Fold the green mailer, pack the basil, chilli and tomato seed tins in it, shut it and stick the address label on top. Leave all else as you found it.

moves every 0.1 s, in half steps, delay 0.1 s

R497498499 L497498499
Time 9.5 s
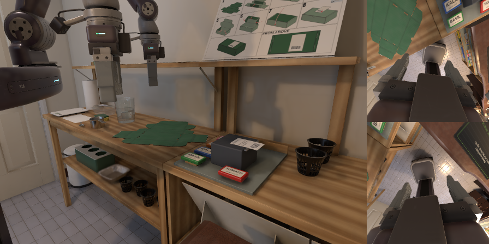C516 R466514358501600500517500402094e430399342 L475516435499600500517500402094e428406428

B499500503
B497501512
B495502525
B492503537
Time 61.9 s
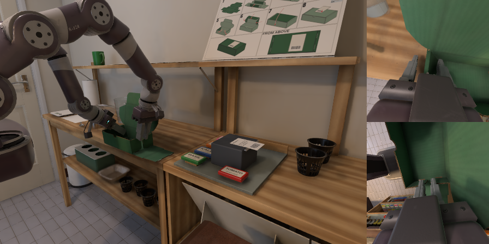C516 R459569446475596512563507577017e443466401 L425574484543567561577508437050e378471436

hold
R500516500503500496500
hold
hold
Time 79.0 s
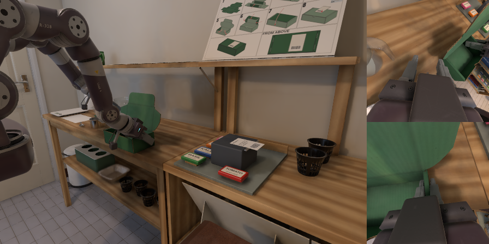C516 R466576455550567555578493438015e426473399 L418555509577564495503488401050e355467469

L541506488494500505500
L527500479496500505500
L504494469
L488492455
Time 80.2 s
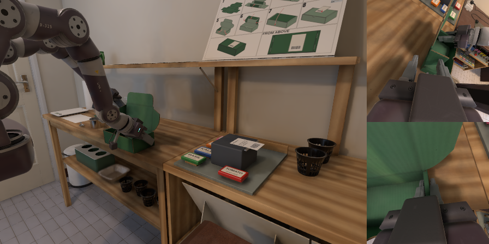C516 R466576455550567555578493438015e426473399 L431553490566560454457480412050e365475471

L539496466514524484500
L533496467518514482500
L518498479513506486500
hold
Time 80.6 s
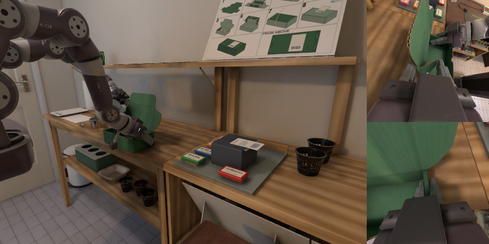C516 R466576455550567555578493438015e426473399 L438552484561557445439490422050e371478469

hold
hold
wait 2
L502500504
hold
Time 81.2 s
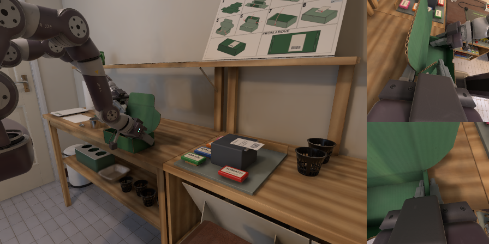C516 R466576455550567555578493438015e426473399 L439552482562557447437496422050e371477469

hold
hold
L501500502500500500490
L501500502500500500490
L501500502500500500460
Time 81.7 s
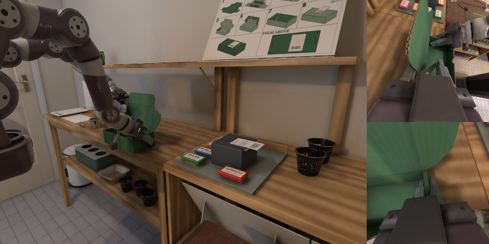C516 R466576455550567555578493438015e426473399 L440552482562557446437496422041e371478469

hold
hold
hold
hold
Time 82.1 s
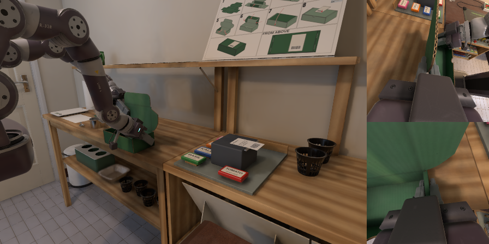C516 R466576455550567555578493438015e426473399 L439551482561557445436495424010e371478469

hold
L501500502500500500500
hold
hold
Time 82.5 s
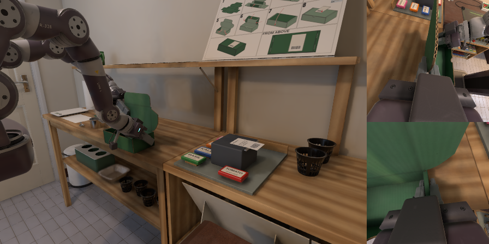C516 R466576455550567555578493438015e426473399 L439551481560557443434495425009e372479469

hold
L503500501500496500540
L503500501500496500540
R502520499 L501500502502498499540
L501500502502498499512
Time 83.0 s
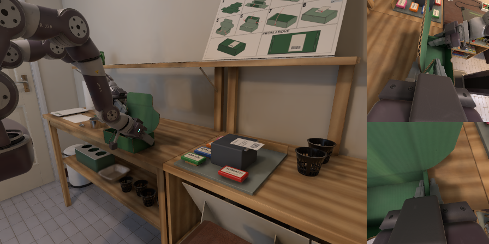C516 R466576455550567555578493438015e426473399 L439551482560557444435494425033e372479469

hold
hold
L493502508500496500500
L470500529502494499500
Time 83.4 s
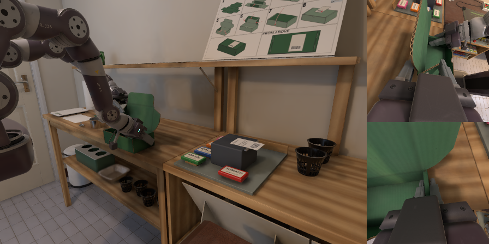C516 R466576455550567555578493438015e426473399 L439551482561557445435495424060e371478469

L446496548502486499500
L427492554503464501500
L424488540504442503500
L443492503504430507500
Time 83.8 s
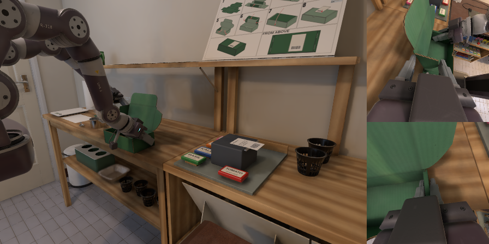C516 R466576455550568554578493438015e426473399 L428551490568557455447496415060e363473471

L466498470505424513500
L483504446504422521500
L496510437502426521500
L512516444499436519500
